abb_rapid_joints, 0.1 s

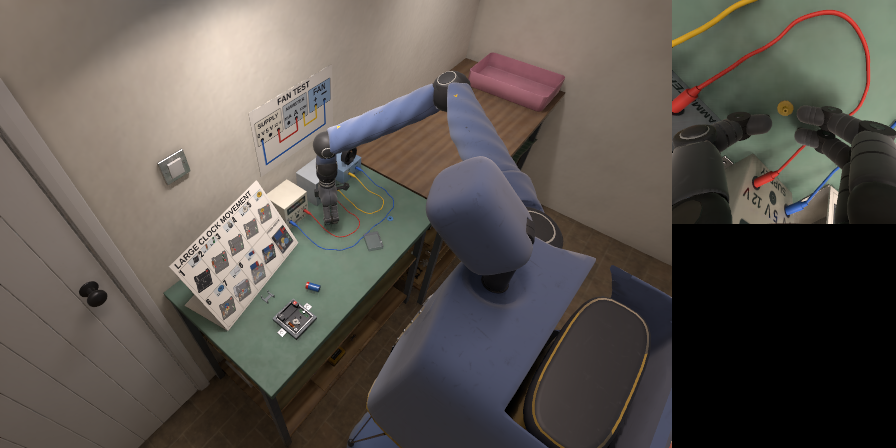R joints 98 45 -121 98 -64 2 -4, 768 -342 21, 0 0 -100, -82 57 0, 28, tips 0 -26 159, 15 24 160, -15 24 160. Torso joints 727. Base. Camera 2 434 1233, 44 -48 -76, -74 -68 -1
MoveAbsJ [97.7,44.9,-121.1,97.7,-64.0,1.8,-3.7], vmax, fine, tool0;
g_MoveTo 27.8;
Set_thumb [0.0,-25.9,158.8];
Set_index [15.2,24.3,160.0];
Set_middle [-15.2,24.5,160.2];
Set_torso [727.2];
Set_base [0.0,0.0,0.0];

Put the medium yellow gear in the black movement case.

MoveAbsJ [97.6,45.2,-121.2,98.0,-63.9,1.3,-3.7], vmax, fine, tool0;
Set_thumb [0.0,-26.2,158.8];
Set_middle [-15.2,24.0,160.2];
